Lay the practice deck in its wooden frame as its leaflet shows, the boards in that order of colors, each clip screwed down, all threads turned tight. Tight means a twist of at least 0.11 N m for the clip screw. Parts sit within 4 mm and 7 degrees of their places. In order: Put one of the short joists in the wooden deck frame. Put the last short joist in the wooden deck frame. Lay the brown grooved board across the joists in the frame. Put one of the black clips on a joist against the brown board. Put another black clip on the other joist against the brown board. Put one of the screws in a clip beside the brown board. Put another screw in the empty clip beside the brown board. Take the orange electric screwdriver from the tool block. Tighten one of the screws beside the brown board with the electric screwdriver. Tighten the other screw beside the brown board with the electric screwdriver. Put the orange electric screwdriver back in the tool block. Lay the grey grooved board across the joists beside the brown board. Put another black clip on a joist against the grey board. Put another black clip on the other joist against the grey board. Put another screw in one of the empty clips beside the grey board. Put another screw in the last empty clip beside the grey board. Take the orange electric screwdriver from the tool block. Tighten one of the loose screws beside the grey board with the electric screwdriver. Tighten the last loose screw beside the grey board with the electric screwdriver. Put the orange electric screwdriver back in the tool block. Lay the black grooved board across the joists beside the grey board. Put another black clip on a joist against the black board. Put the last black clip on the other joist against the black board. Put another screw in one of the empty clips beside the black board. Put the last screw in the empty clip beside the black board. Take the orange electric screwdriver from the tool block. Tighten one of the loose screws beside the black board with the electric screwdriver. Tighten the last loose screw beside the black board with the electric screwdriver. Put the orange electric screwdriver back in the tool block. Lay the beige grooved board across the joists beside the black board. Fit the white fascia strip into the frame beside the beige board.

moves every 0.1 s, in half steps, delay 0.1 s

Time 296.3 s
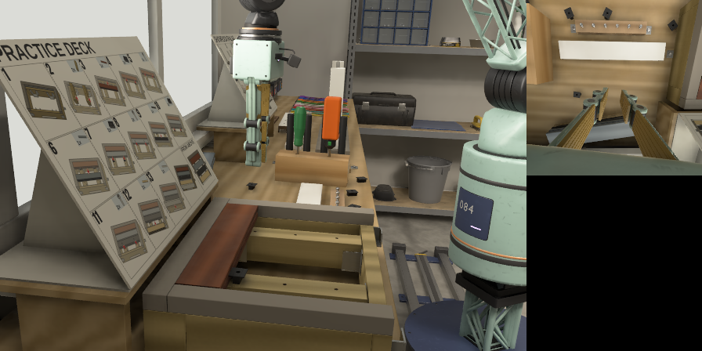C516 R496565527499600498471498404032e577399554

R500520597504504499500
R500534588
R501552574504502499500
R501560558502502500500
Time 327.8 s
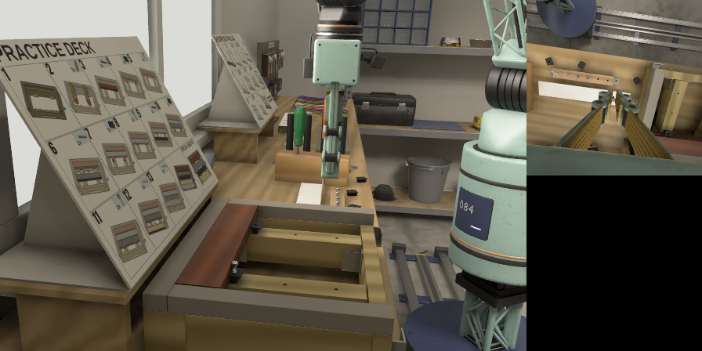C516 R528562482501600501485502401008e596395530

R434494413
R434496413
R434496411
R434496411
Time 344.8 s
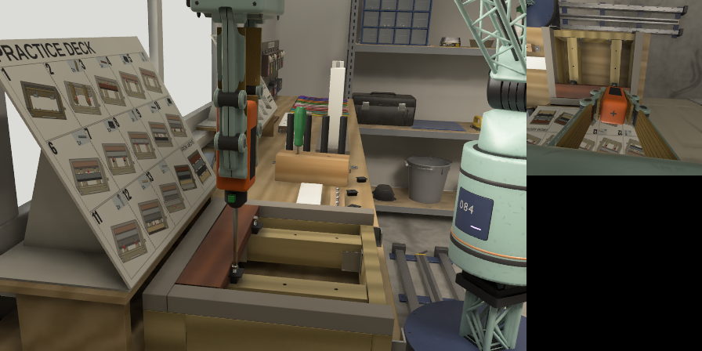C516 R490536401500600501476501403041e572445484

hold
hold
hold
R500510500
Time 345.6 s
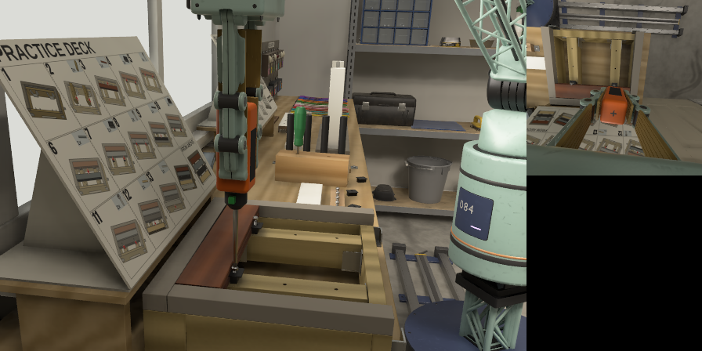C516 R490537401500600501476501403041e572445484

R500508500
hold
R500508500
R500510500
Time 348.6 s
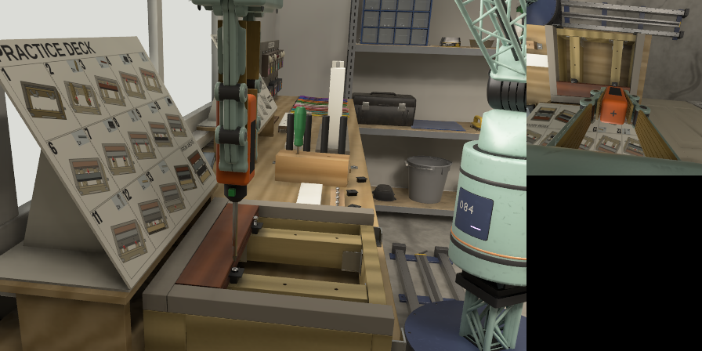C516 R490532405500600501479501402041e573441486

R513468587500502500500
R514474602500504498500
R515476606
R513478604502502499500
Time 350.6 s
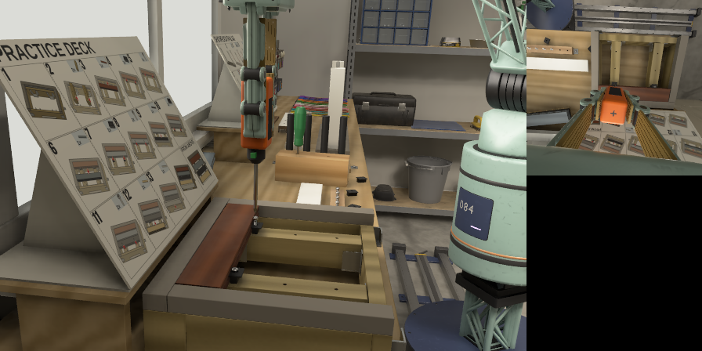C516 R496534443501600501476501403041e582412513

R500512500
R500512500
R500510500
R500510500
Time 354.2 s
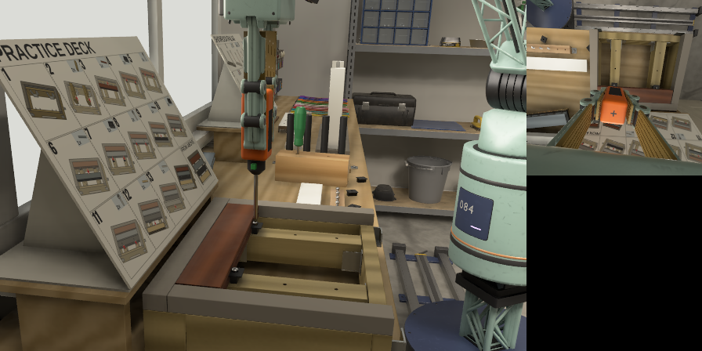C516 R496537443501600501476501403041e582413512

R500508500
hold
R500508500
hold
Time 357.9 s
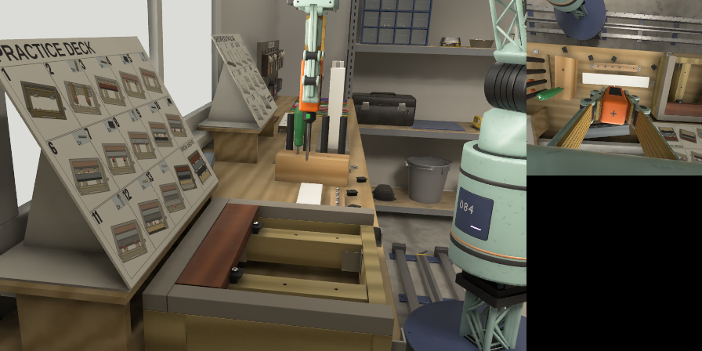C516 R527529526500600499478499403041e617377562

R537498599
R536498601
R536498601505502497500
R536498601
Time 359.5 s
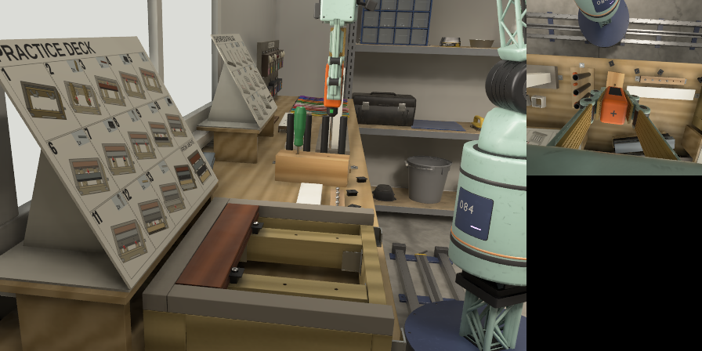C516 R544534571501600501477501403041e631372579

R499518498
R499526498
R500536500
R500544500
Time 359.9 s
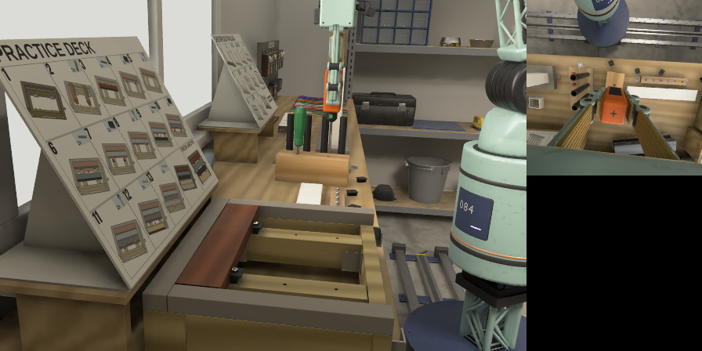C516 R544541570501600501477501403041e626373578

R500548500
R500550500
R502544500
R500534500
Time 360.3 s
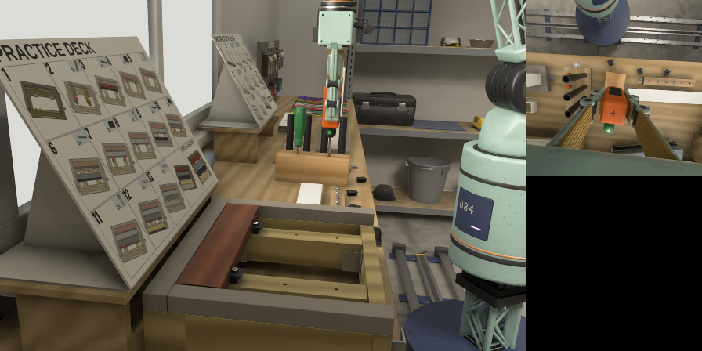C516 R544551570501600501477501403041e617376577

R500520500
R500514500500500500513
R500506500
hold
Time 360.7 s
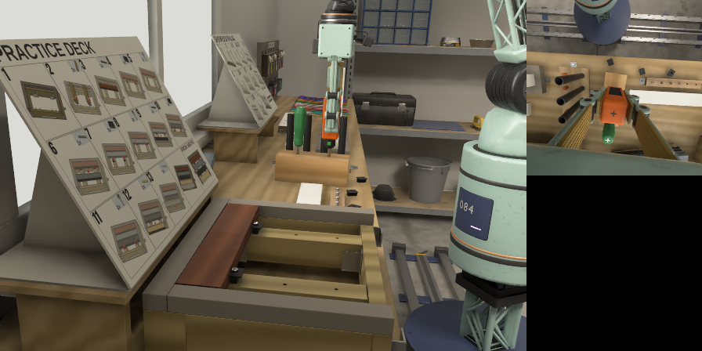C516 R544555570501600501477501403041e614377577

hold
hold
hold
hold
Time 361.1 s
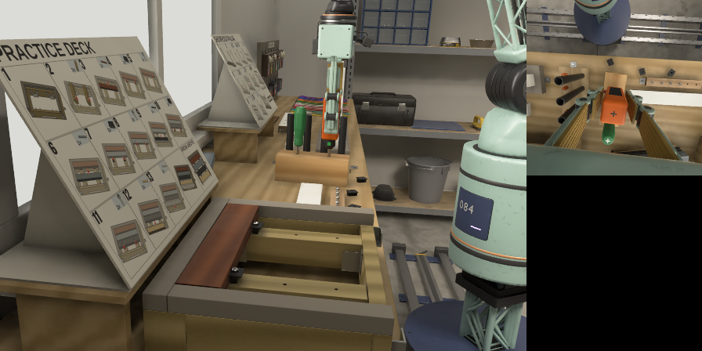C516 R544555570501600501477501403054e614377577

hold
R500486500
R500470500
R500446500
R500428500
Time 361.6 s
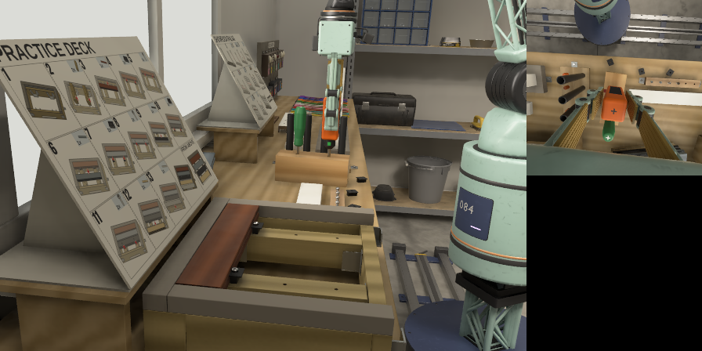C516 R544549570501600501477501403055e620375578

R502416500
R500418500
R490428498500496500500
R481444496500488498500
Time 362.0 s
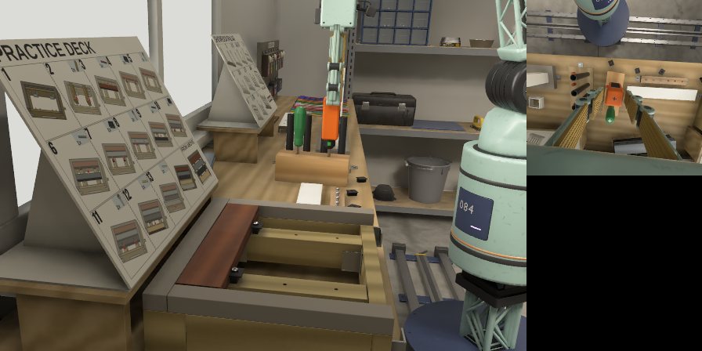C516 R543531570500600501478501402055e633371579

R459474491500474498500
R440504484500462498500
R424526481500452498500
R420534482500448500515
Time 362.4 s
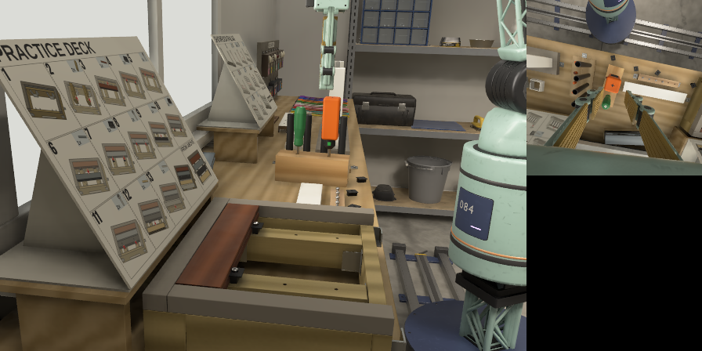C516 R532530567501600501504501400054e624374577

R418538481498446501500
R418538481498446501500
R416538481499446504500
R418536481499446504500
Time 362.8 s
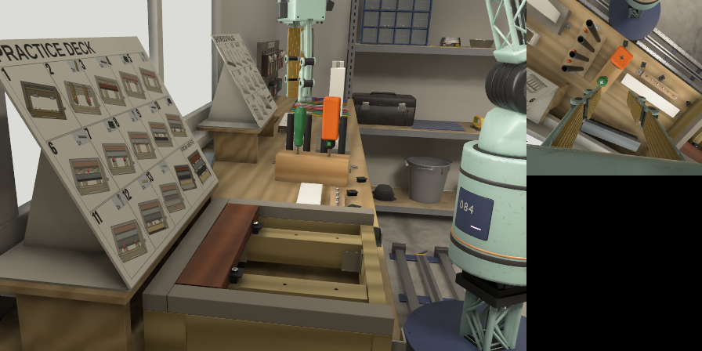C516 R514538563502600501544500410069e604381574

R419536479499446504500
R417538479497446503500
R417538479497446503500
R418538481499446504500
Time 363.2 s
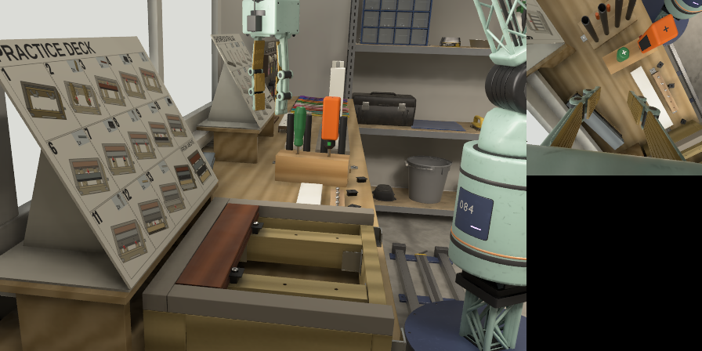C516 R496546559502600501576499436069e587390571

R419538479499448506500
R416538481499448506500
R416538481497446503500
R420542482497446503500
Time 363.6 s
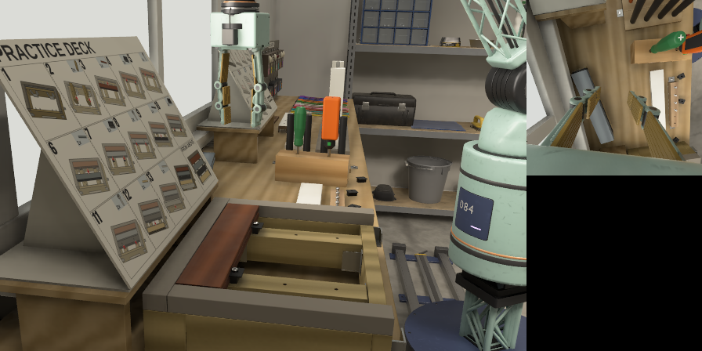C516 R480552555502600501594499466070e571401568

R434548485499452506500
R447552488499458506500
R469546493499474504500
R488534497
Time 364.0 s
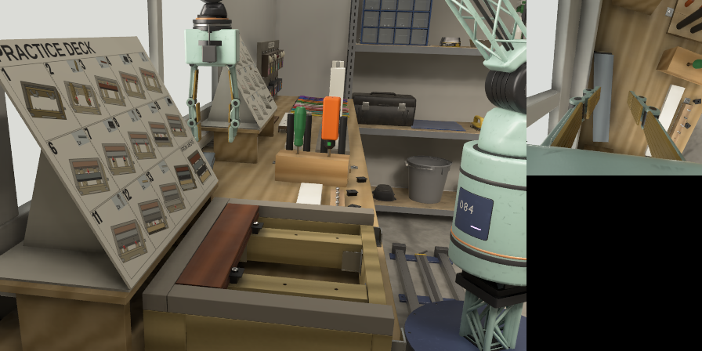C516 R466564552502600501600498501070e560411566

R500522500
R502514500
hold
hold
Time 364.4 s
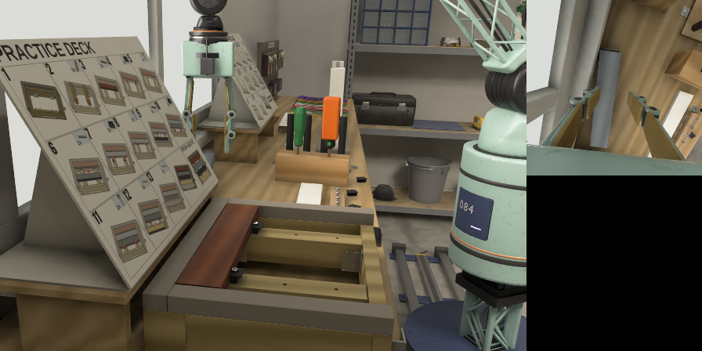C516 R466567552501600500600499501070e559412566

hold
hold
R496504491
R492506480
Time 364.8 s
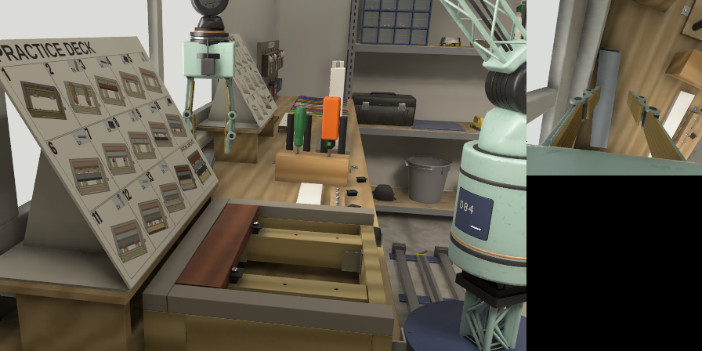C516 R466567552500600500600500501070e559412566

R488510462
R487512450
R485516449
R485518460
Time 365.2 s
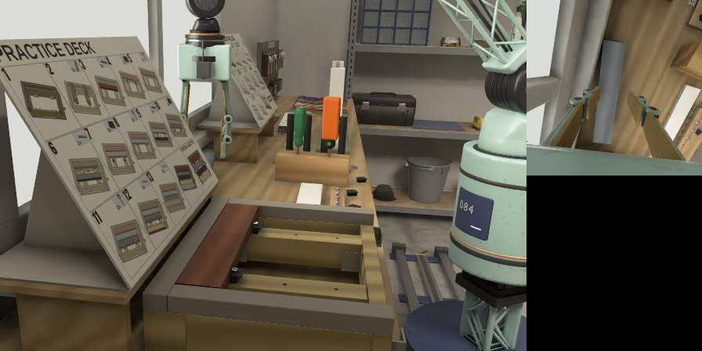C516 R463570542501600501600499501070e556416560

R487516476
R492518490
R496520499
R502520500
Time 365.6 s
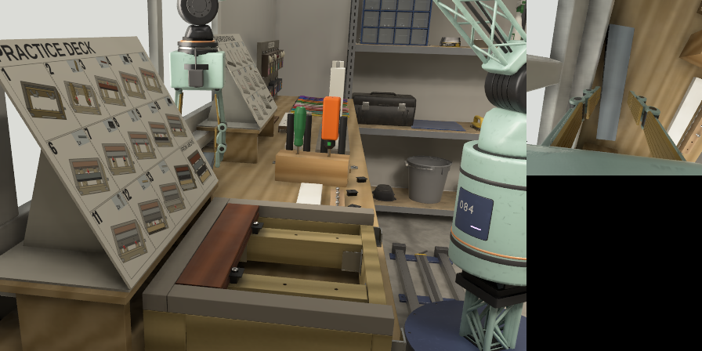C516 R461574538501600501600499501070e553419558

R508516502
R514512501
R514510501
R512510501
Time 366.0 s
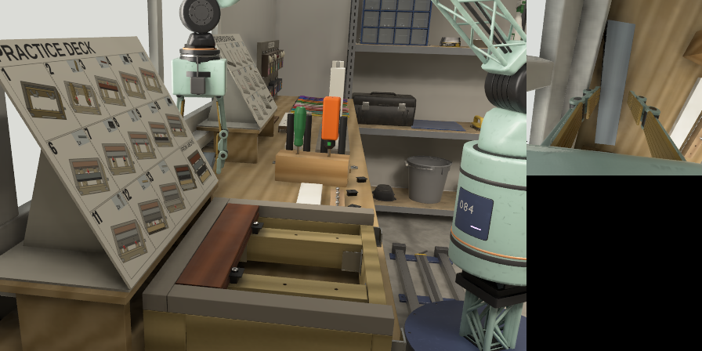C516 R463577539500600500600500501070e554418558

R506508499
hold
hold
R500500500500500500460
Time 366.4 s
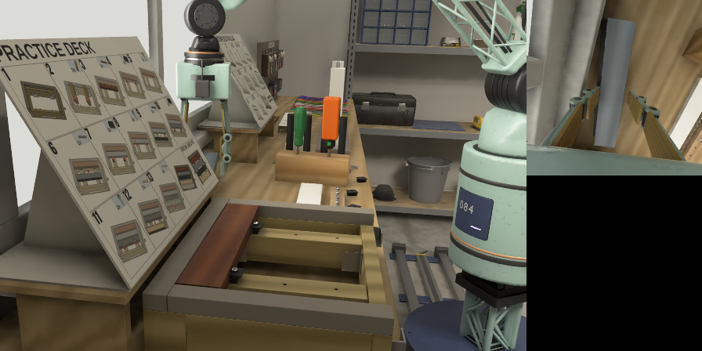C516 R464578539500600500600500501070e554418558

R500500500500500500460
R500500500500500500460
R500500500500500500460
R500500500500500500490
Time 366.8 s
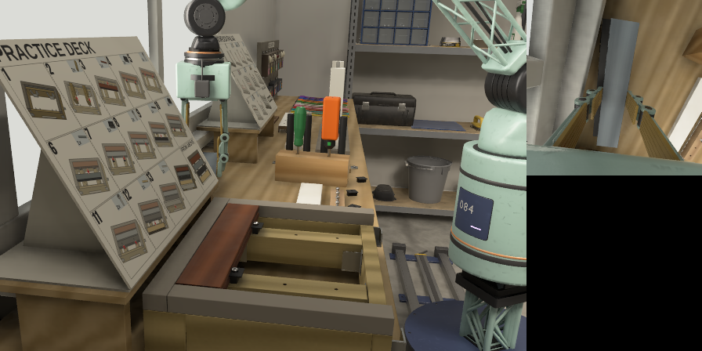C516 R464578539500600500600500501056e554418558

R500500500500500500490
R500500500500500500490
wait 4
R505474497
R513448489
R529428472500502500500
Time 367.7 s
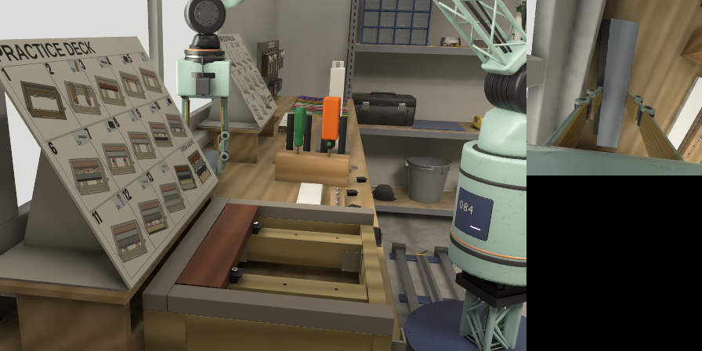C516 R466571537499600500600501501056e557415558

R545428457500504500500
R555432447500504498500
R557440441
R556454437499502496500
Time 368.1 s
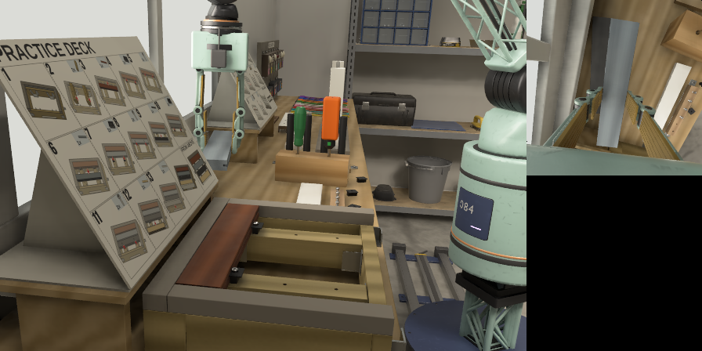C516 R477559527498600500600502499056e570405554

R558464433499504496500
R560476426
R560486419499502498500
R560494419499502498500
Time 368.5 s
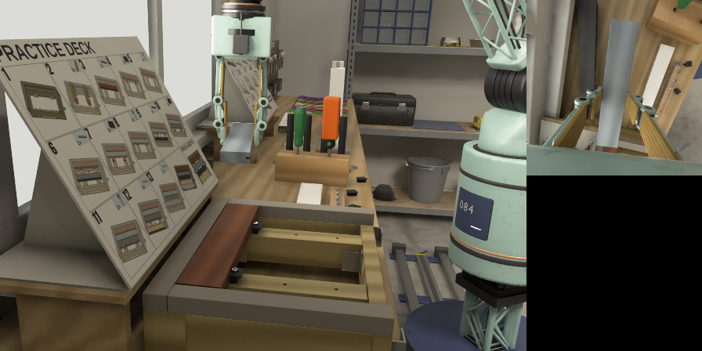C516 R491553509499600501600501496056e579400547

R560498417499504498500
R559498415
R551500413499502498500
R539500410499502498500
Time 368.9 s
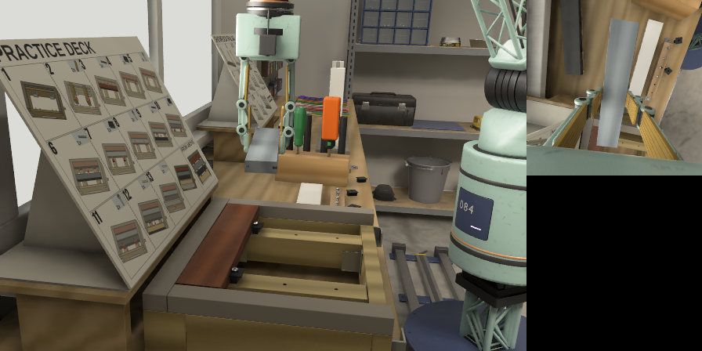C516 R502553493499600501600501494056e586398537

R531500409499504498500
R520500404
R511498400496502499500
R503500398496502499500
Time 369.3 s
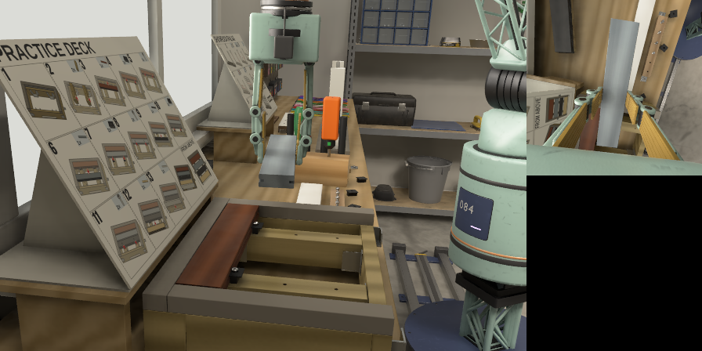C516 R507553469501600501600500491056e587402526

R497500397498504501500
R493500396498504501500
R495500396
R495500396496502501500
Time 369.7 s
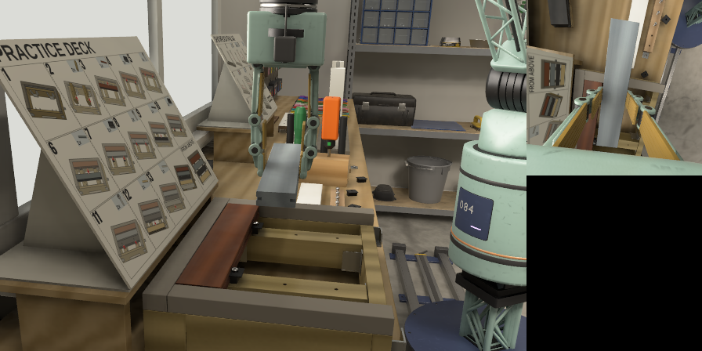C516 R506553449501600502599500489056e585410513

R495502398496504501500
R492506400
R491516406496502501500
R490534418498504501500
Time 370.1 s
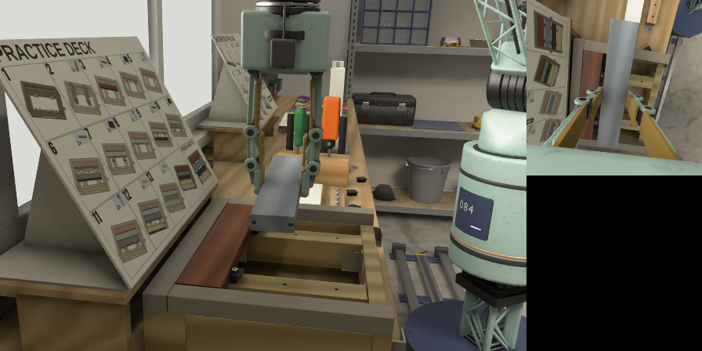C516 R505554428501600501599499486056e582421500

R488548436
R492546463
R496534489495500503500
R498520501
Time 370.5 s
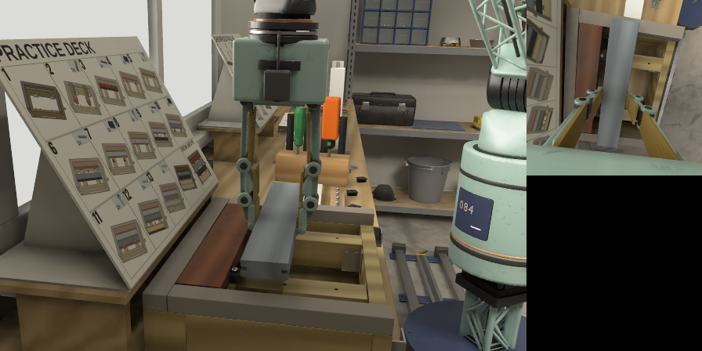C516 R503564418500600501599500485056e579429493

R499512504
R500504502
hold
hold
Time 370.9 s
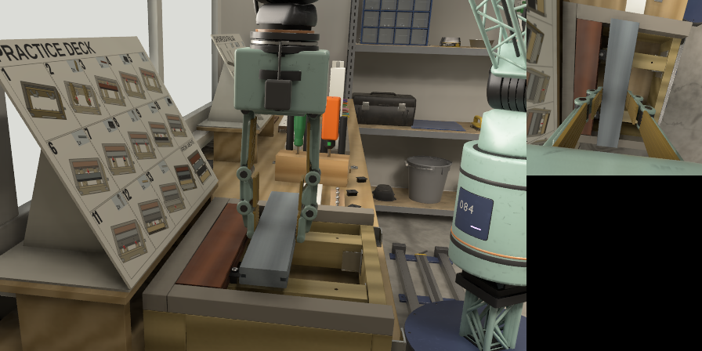C516 R503565418500600500599500485056e579429493

hold
R500504502
R500510502
R500516502
R502520500
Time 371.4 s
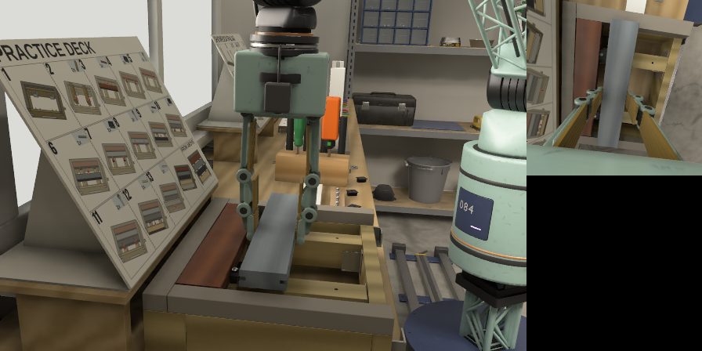C516 R503567419500600500599500485056e578430493

R502522500
R500520500
R500514500
R500510500500502500510
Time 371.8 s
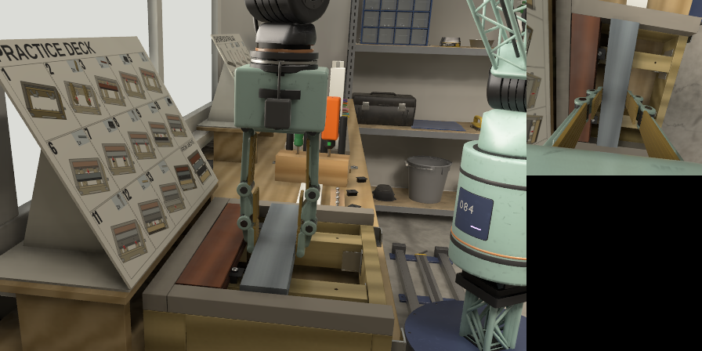C516 R503572419500600500599500485056e577432492

R500504500500502500508
hold
hold
hold
hold
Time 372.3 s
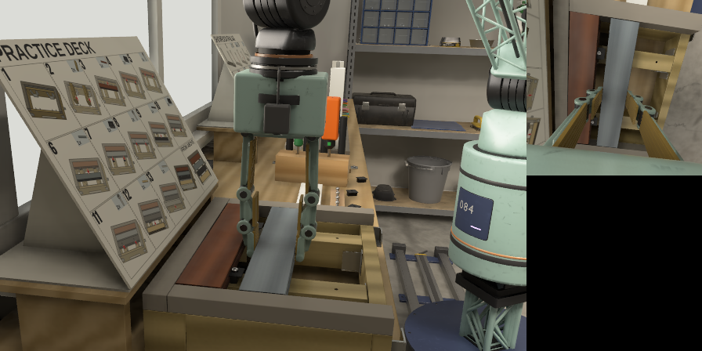C516 R503573419500600500599500484059e577432492

hold
hold
hold
R500496502501500504500
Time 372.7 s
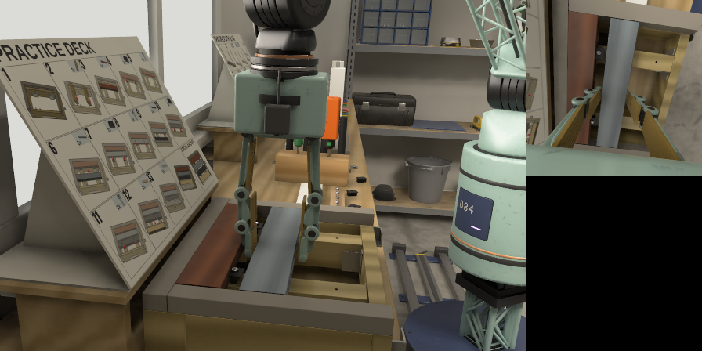C516 R503573419500600500599500484064e577432492

R501492502502500511500
R504484507502500519500
R506480508504500526500
R504480507505498524500
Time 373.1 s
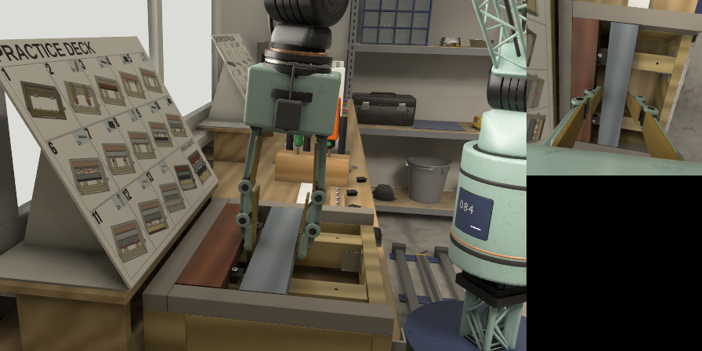C516 R504570420488599502598512484065e584425492

R497486505504498517500
R487494505502500509500
R485496503
R487500503
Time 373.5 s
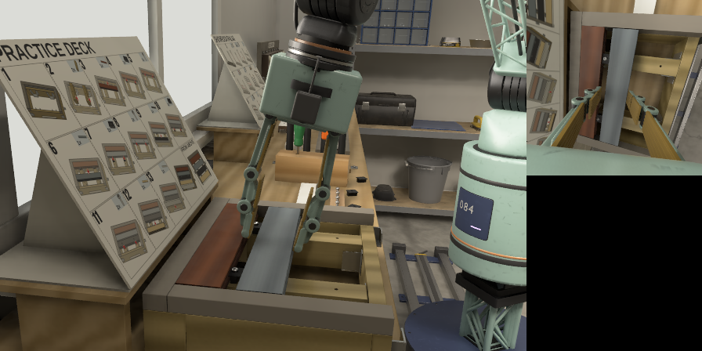C516 R502568421480598503597520485065e587423493

R492500500
hold
R498500500
R498500500500500502500
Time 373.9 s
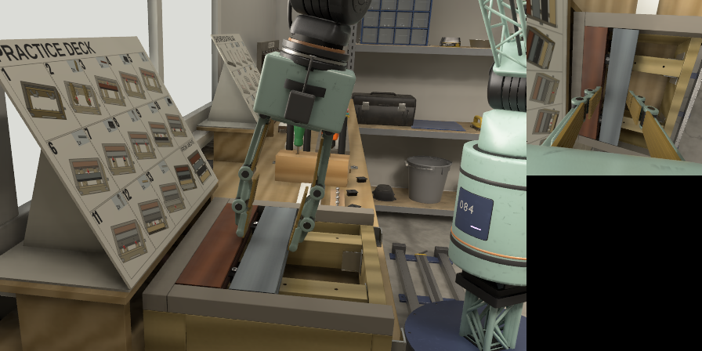C516 R501568421480598503597520485065e586424493

hold
hold
hold
R496500501
hold
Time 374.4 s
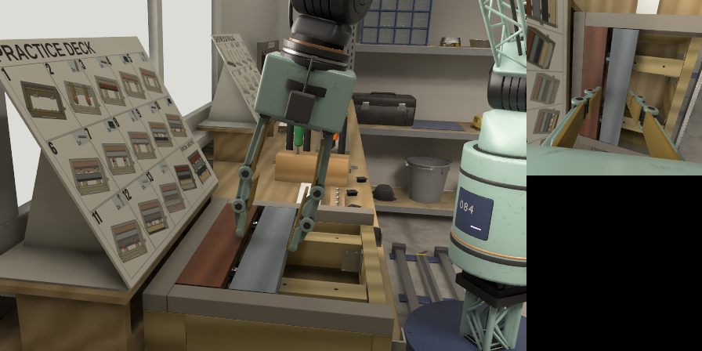C516 R501568421480598503597521485065e586423493

hold
R502496500
R508490502
R512470509500508500500
R513454522499516498500
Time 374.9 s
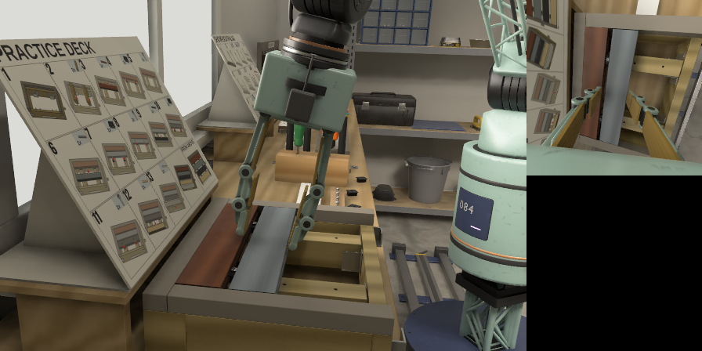C516 R502565422479598503596521483065e587421494

R522466546497530497500
R531492569495544495500
R537506580494552492500
R536506582494556492468
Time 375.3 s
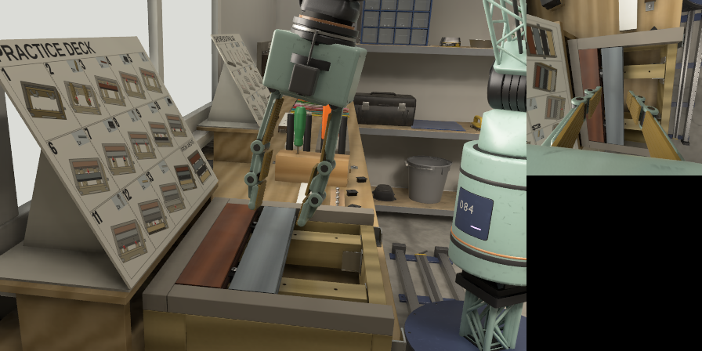C516 R508561435483598504587517454065e591413502

R538506583496556491500
R537506580496554491500
R536508584494554490500
R538508585494556490500
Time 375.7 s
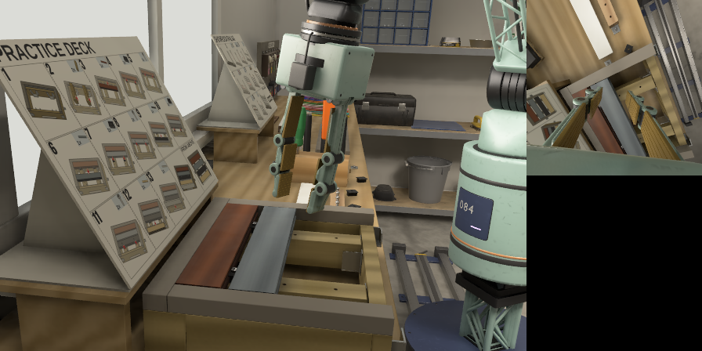C516 R515563451489599504565511425047e593405512

R538508583496556491500
R539508581496554491500
R538506583496554491500
R538506585496556491500
